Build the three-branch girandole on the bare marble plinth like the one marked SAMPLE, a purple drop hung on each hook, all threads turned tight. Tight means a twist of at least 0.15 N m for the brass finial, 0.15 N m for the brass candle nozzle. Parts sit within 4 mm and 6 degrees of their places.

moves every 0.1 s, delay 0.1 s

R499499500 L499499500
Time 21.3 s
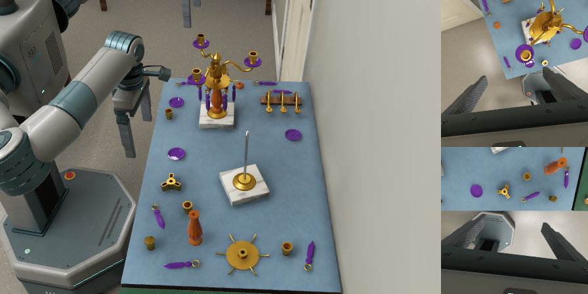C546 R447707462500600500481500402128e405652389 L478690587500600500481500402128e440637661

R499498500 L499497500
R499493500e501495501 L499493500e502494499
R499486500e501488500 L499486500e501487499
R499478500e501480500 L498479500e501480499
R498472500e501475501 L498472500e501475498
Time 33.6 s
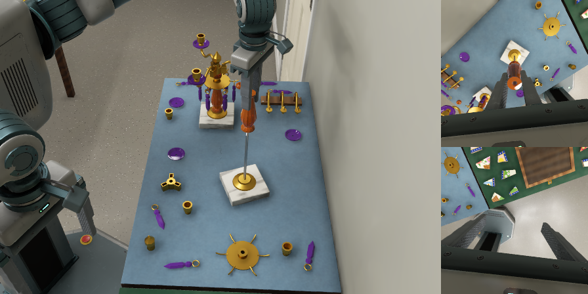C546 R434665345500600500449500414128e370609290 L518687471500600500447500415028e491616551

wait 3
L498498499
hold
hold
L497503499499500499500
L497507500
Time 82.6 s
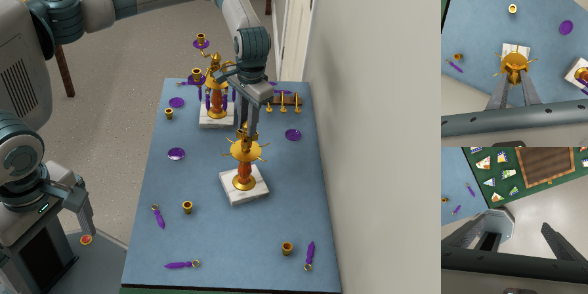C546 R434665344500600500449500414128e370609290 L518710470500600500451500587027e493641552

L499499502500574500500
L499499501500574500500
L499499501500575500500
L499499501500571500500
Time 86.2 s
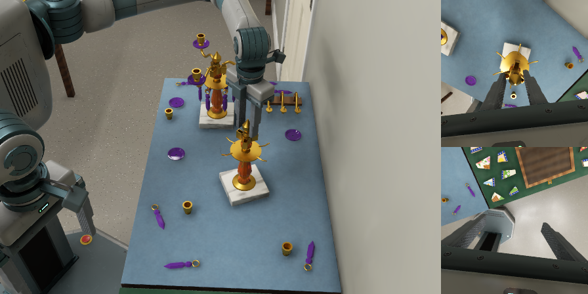C546 R434665345500600500449500414128e370609290 L518710471500600500570500429040e493642552

hold
hold
L498499500
hold
L498499500500512500482
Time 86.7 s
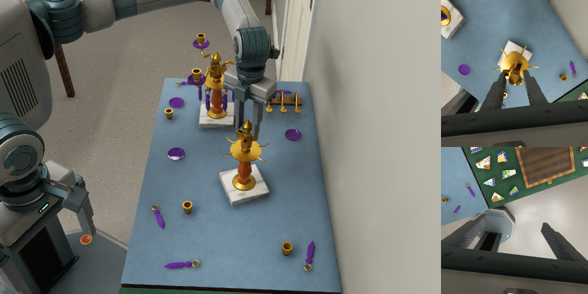C546 R434665345500600500449500414128e370609290 L518710471500600500580500441040e493642552

L499499500500535500500e501498499
L498499500500556500500
L498499501500569500500
L498499501500573500494
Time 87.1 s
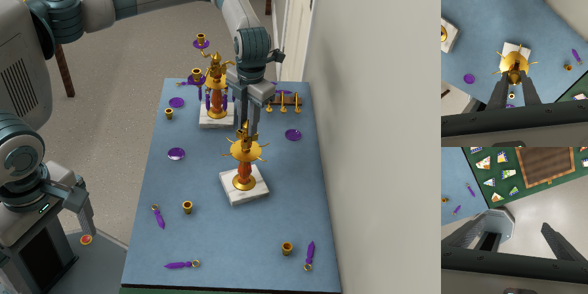C546 R434665344500600500449500414128e370609290 L518710471500600500559500419027e493642552

L498499501500574500500e501497499
L498499501500574500500
L498499501500574500500
L498499501500575500500
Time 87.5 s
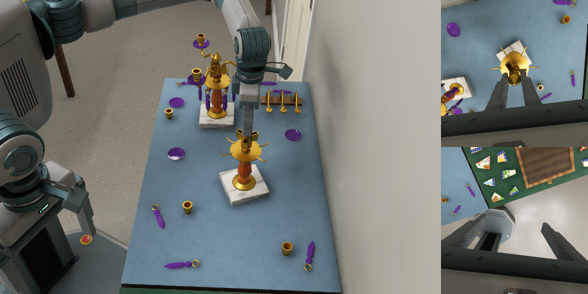C546 R434665344500600500449500414128e370609290 L518710471500600500481500402027e493641552

L498499501500575500500
L498499501500575500500e501499499
L498499502500575500500
L498499502500575499500
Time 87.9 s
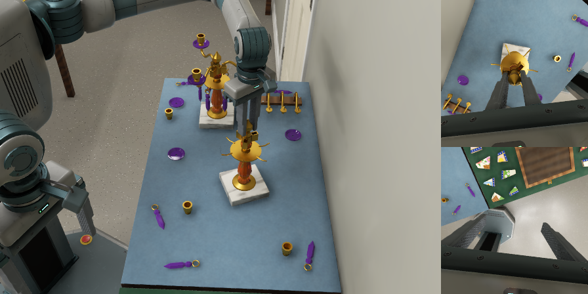C546 R434665344500600500449500414128e370609290 L518710470500600500414500449027e493642552

L498499502500574499500
L498499501500574499500e501497499
L499499501501574499500
L499499501501575499500
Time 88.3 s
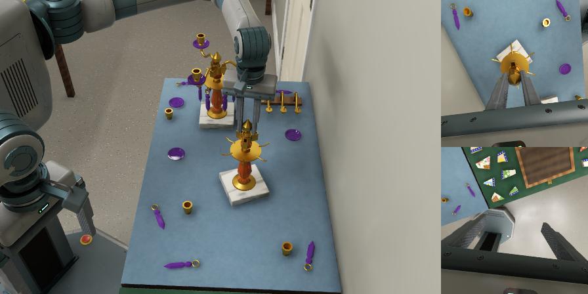C546 R434665344500600500449500414128e370609290 L518710471500600499405500531027e493641552

L499499501500575499500
L499499502500575499500
L499499502500575500500
L499499502500574500500e501497499
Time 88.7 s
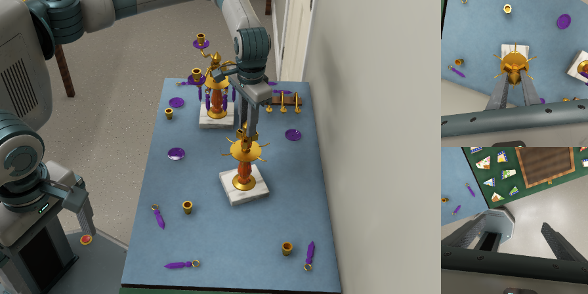C546 R434665344500600500449500414128e370609290 L518710471500600500460500592027e493641552

L499499501500574500500
L499499501500574500500
L499499501500575500500
L499499501500562500500
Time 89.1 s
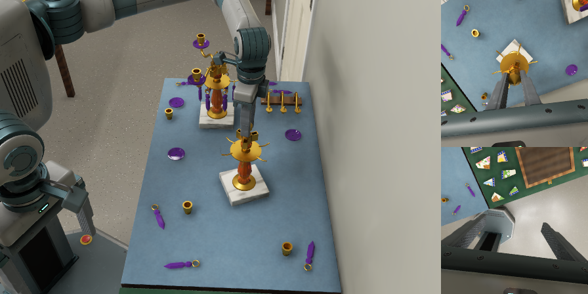C546 R434665344500600500449500414128e370609290 L518710471500600500542500591027e493640552

L499499501500539500500
L499499501500518500500
hold
hold
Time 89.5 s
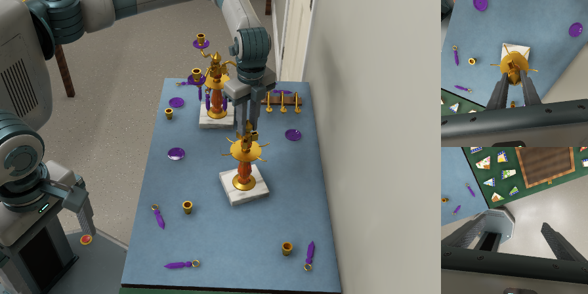C546 R434665344500600500449500414128e370609290 L518710471500600500583500556027e493641552

hold
L499499501500477500513
L499499501500454500500e501497499
L499499501500436500500
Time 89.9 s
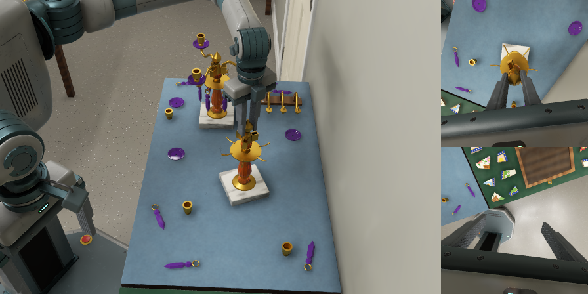C546 R434665344500600500449500414128e370609290 L518710471500600500581500558035e493641552

L499498500500430500500
L498499499500429500500
L498499499500428500500
L498499500500428499500
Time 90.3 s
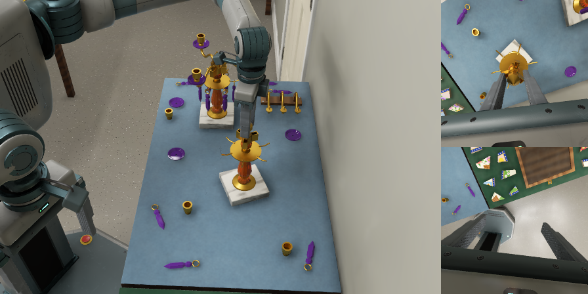C546 R434665345500600500449500414128e370609290 L518710471500600500520500598040e493640552

L499499500500428500500e501499499
L499498500500428500500
L499498500500428500500
L499499500500428500500
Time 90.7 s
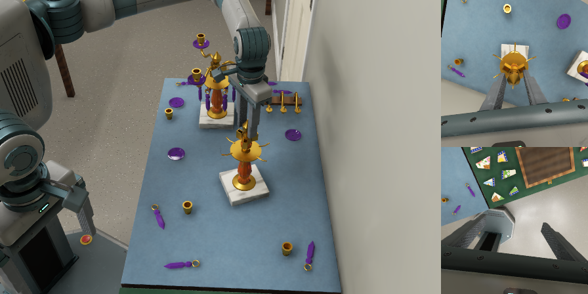C546 R434665345500600500449500414128e370609290 L518710471500600500442500581040e493641552

L499499500500429500500
L499499500500429500500
L499499500500428500500e502499497
L498499500500428500500
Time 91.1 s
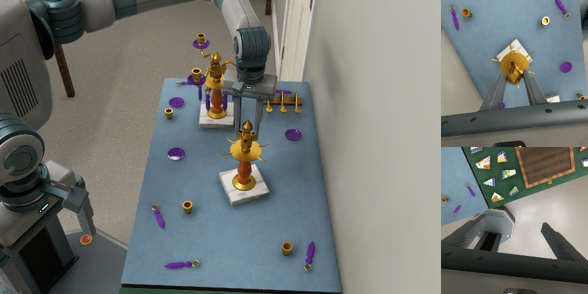C546 R434665345500600500449500414128e370609290 L518710471500600500401500513040e493641552

L498499500500428500500
L498499500500428500500
L499499500500428500500
L499499500500428500500
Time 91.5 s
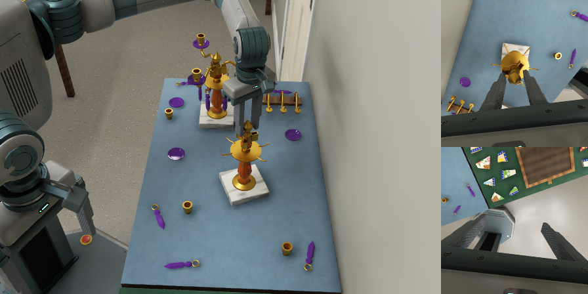C546 R434665344500600500449500414128e370609290 L518710471500600500423500437040e493641552

L499499500499428500500e501499498
L499499500499428500500
L499498500499428500500
L498499500500428500500
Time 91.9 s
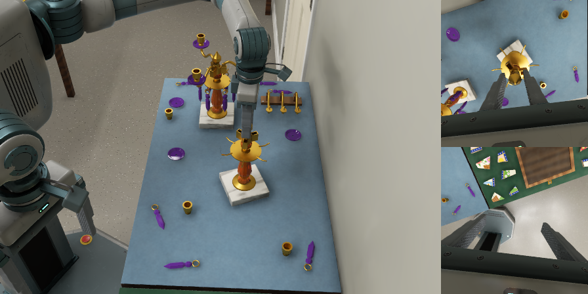C546 R434665345500600500449500414128e370609290 L518710471500600500494500400040e493642552

L499499500500432500500
L499499499500451500500
L499499500500473500500
hold
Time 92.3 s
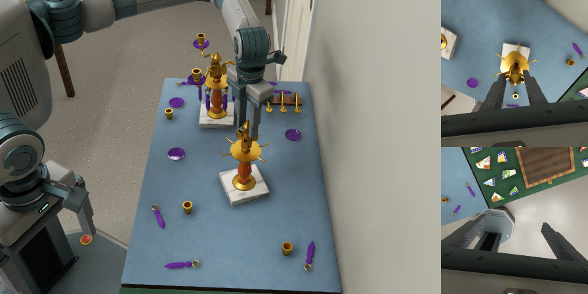C546 R434665345500600500449500414128e370609290 L518710471500600500564500423040e493642552

hold
hold
hold
L499499500500523500478e502497497
